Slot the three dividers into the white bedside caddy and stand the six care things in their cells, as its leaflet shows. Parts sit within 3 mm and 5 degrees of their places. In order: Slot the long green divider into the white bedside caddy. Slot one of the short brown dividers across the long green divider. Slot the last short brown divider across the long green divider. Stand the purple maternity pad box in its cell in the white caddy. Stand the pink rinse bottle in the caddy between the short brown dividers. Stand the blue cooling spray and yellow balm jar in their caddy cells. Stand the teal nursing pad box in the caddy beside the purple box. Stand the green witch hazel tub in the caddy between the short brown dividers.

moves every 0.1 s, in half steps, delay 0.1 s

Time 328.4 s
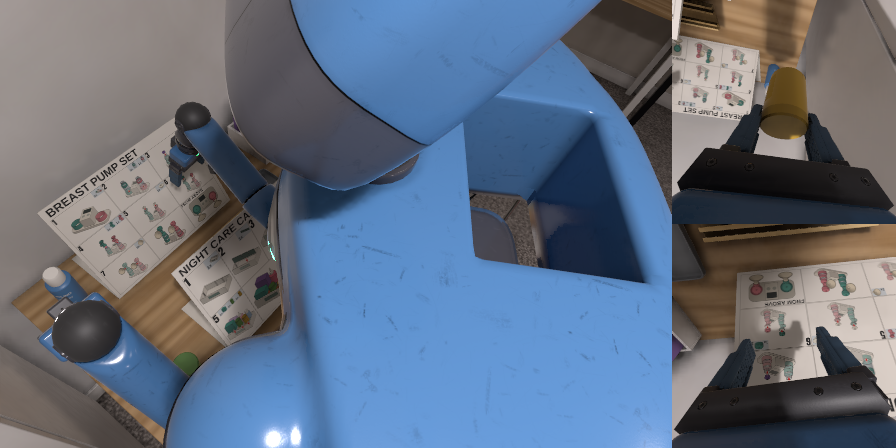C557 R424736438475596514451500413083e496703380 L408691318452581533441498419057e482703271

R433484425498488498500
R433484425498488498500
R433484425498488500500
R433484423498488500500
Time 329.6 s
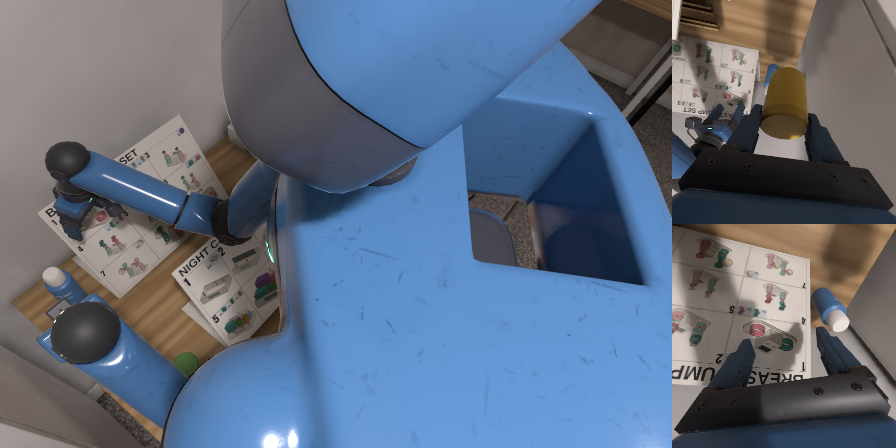C557 R378726388478597506478501403083e466694375 L408691317452581533441498419057e482703271

R436506428498488500500
R443528435500488498500
R454550448500490500500
R472564468
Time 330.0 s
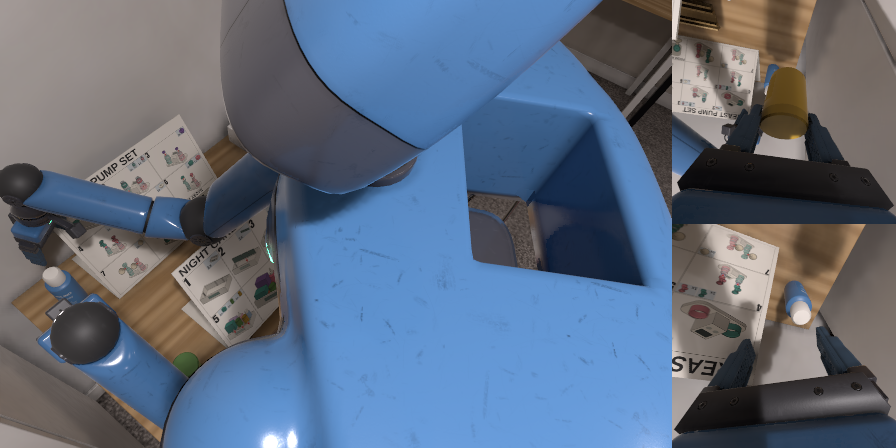C557 R364728373479598504487501401083e454687370 L408691317452581533441498419057e482703271

R486566486498498500500
R497550496
R500528500
R502512502500500502500
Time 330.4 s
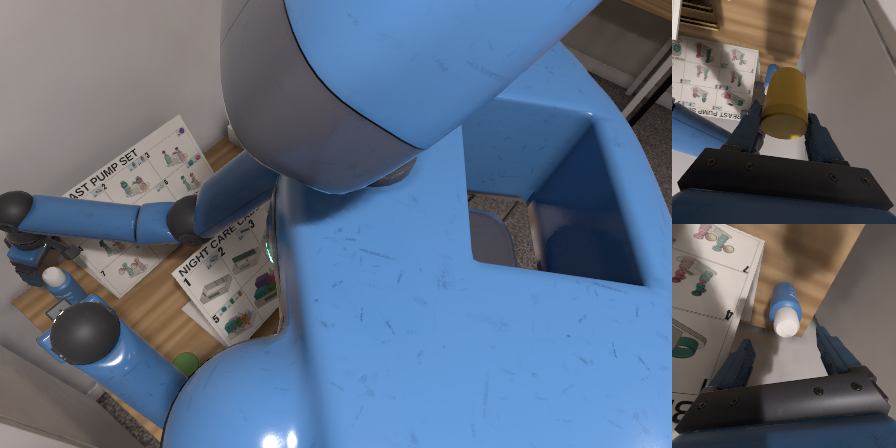C557 R359741368480598502489500401083e451684368 L408691317452581533441498419057e482703271

hold
R502500500
hold
hold
